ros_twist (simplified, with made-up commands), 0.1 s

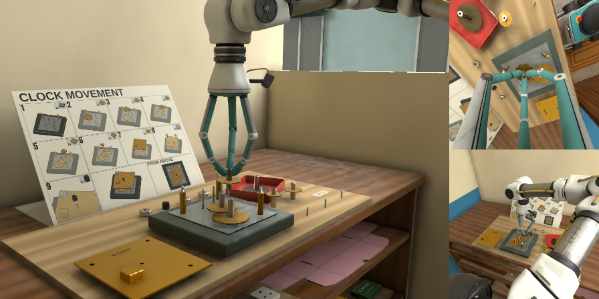R 559 -30 121, 0 0 -100, -55 83 0, 8, tips 0 -10 200, 9 6 199, -9 5 200. Base. Camera 31 577 320, 65 -73 -20, -75 -67 0

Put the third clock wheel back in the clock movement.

twist: {linear: {x: -0.003, y: 0.002, z: -0.021}, angular: {x: 0.00, y: 0.00, z: 0.00}}
gripper: {position: 0.000}
thumb: {thumb_x: 0.000, thumb_y: 0.000, thumb_z: 0.000}
index: {index_x: 0.000, index_y: 0.000, index_z: 0.000}
middle: {middle_x: 0.000, middle_y: 0.000, middle_z: 0.000}
cmd_vel: {linear: {x: 0.000, y: 0.000}, angular: {z: 0.00}}
